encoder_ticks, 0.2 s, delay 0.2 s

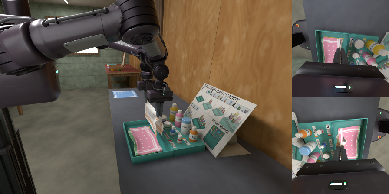R joints 107 28 -118 87 -71 16 69, 539 -158 190, 0 1 -100, -98 19 0, 2. L joints 102 6 -115 64 -74 21 48, 577 39 191, 0 0 -100, 98 -19 0, 2. Torso joints 763. Base. Camera 185 -698 493, 44 84 -32, 89 -46 1
3270,2370,705,3041,1245,2229,2834,2,3210,2111,744,2776,1208,2282,2593,2,763,0,0,2048

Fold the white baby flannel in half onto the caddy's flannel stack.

3275,2398,690,3033,1247,2231,2798,0,3221,2047,698,2726,1240,2333,2615,0,764,0,0,2048
